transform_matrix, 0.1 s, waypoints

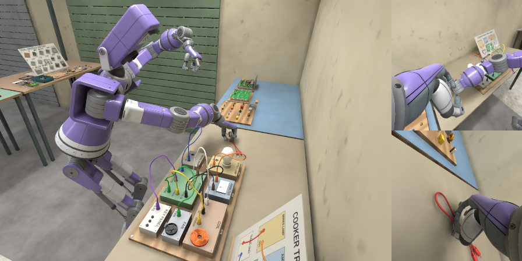R 655 59 -6, 14 -38 -92, 94 35 0, 0, tips 20 41 107, 23 53 108, 6 44 66, -10 40 58. L 427 192 362, -24 -29 -93, -76 64 0, 13, tips 17 -27 107, 17 -67 107, 6 -43 74, -10 -40 66. Base. Camera 394 -999 694, 5 86 -50, 100 -5 1
right matrix: -0.321 0.937 0.139 0.655 0.858 0.350 -0.375 0.059 -0.400 -0.001 -0.917 -0.006; gripper: 0.000; thumb: 0.020 0.041 0.107; index: 0.023 0.053 0.108; middle: 0.006 0.044 0.066; ring: -0.010 0.040 0.058
left matrix: -0.598 -0.765 -0.240 0.427 -0.709 0.645 -0.287 0.192 0.374 -0.001 -0.927 0.362; gripper: 0.013; thumb: 0.017 -0.027 0.107; index: 0.017 -0.067 0.107; middle: 0.006 -0.043 0.074; ring: -0.010 -0.040 0.066
base: 0.000 0.000 0.000

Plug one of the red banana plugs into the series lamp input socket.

right matrix: -0.320 0.938 0.135 0.655 0.859 0.347 -0.376 0.058 -0.399 -0.004 -0.917 0.011; thumb: 0.019 0.046 0.104; index: 0.020 0.049 0.106; middle: 0.006 0.045 0.063; ring: -0.010 0.041 0.058
left matrix: -0.605 -0.760 -0.238 0.426 -0.703 0.650 -0.288 0.192 0.374 -0.008 -0.927 0.361; gripper: 0.014; middle: 0.007 -0.044 0.073; ring: -0.010 -0.041 0.066
